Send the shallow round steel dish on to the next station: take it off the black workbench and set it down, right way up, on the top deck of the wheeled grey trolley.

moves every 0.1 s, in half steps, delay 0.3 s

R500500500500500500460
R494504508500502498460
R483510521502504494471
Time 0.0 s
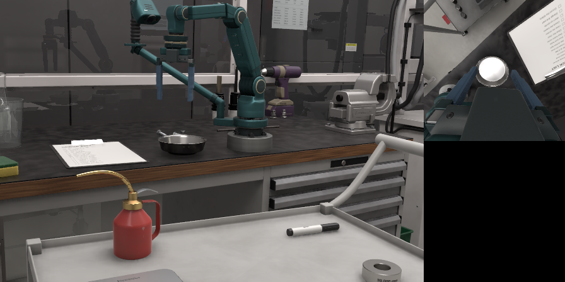C511 R475541611500600500403500524080

R472520538503508486500
R463526550507514478500
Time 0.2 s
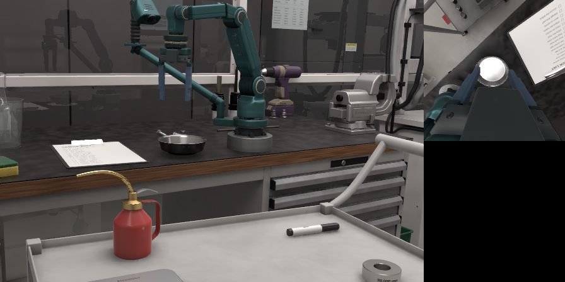C511 R475541611500600500403500524040

R459534560509518473500
R457538564508520469500
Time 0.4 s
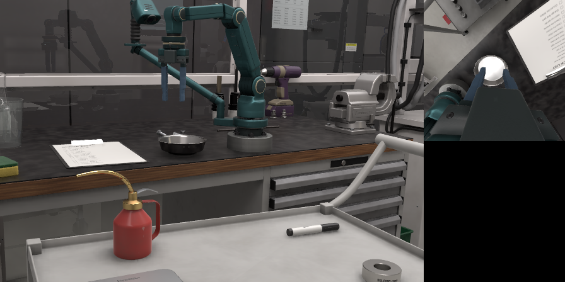C511 R472542614503600501403503526040

R457544564508520467500
R461550562508520467500
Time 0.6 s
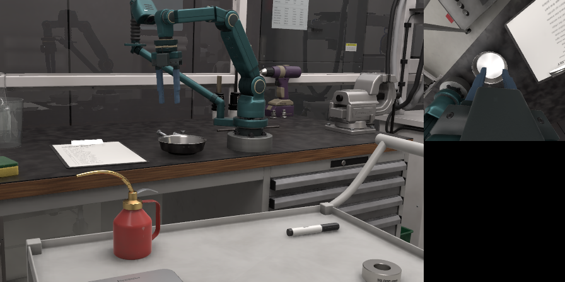C511 R469545619512599503406510531036

R469558556508520469500
R479566551508518471500
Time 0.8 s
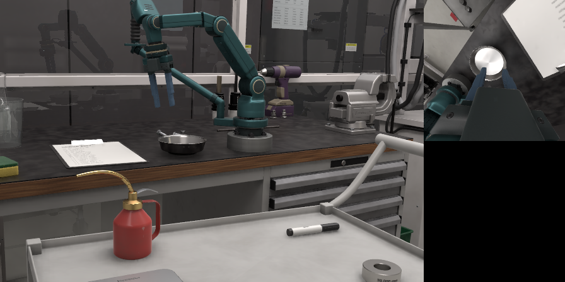C511 R465548625522597504409519537036

R488566539507514480500
R497560524
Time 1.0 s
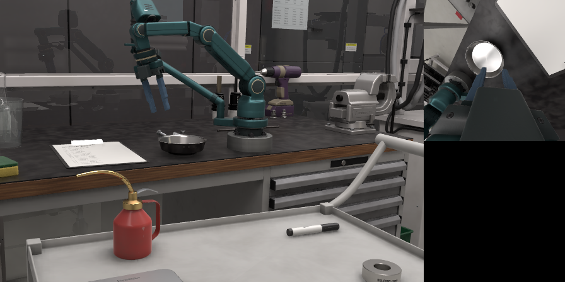C511 R462553630532595504414527543036

R503542512
R502524506
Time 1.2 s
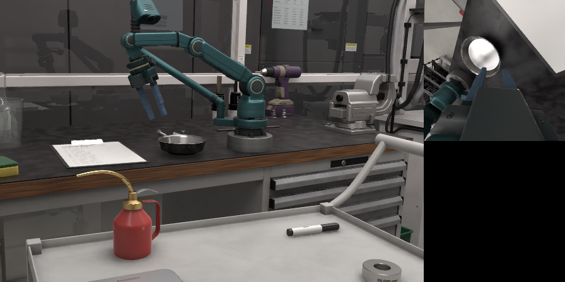C511 R461558633538592505418532547036

R500508502
hold
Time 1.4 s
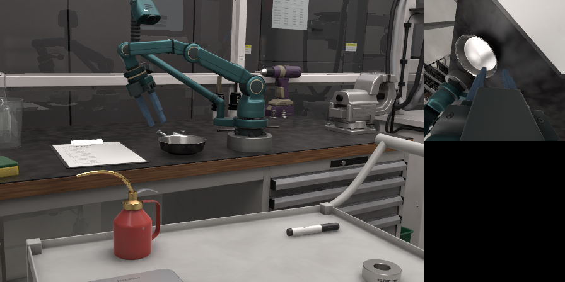C511 R461564635541591505420534549036

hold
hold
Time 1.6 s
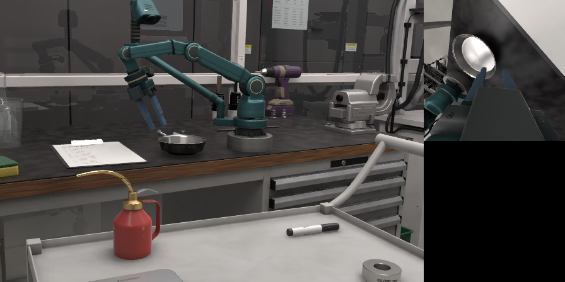C511 R461565635541591505420534549036

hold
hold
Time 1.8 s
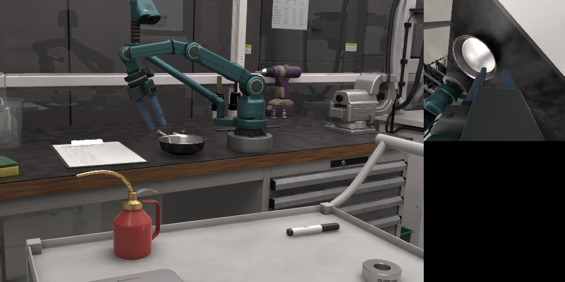C511 R461565635541591505420533549036

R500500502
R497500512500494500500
